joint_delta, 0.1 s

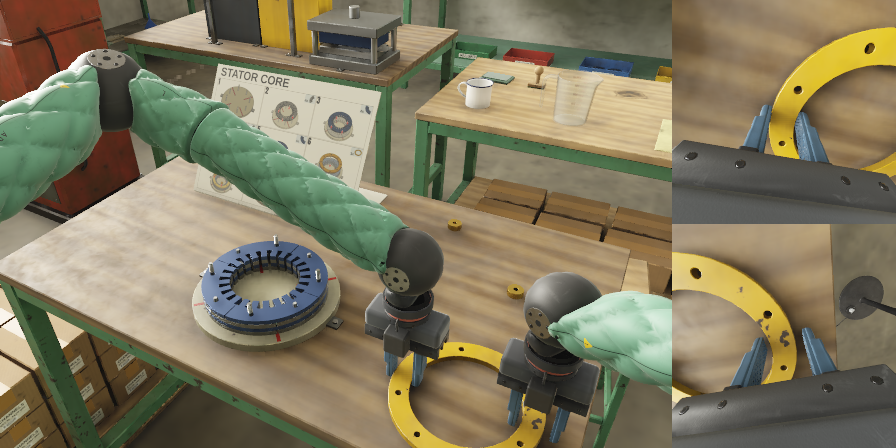R joints 116 67 -132 126 -94 69 60, 600 -370 15, 1 0 -100, -7 -100 0, 45. L joints 98 10 -109 107 92 -70 91, 613 -177 15, 0 -1 -100, -7 -100 1, 31. Torso joints 629. Base. Camera 50 -356 677, 74 38 -56, 43 -90 -3

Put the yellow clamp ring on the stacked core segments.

R499500500500503500499475 L500500500500500500500490 B500500500
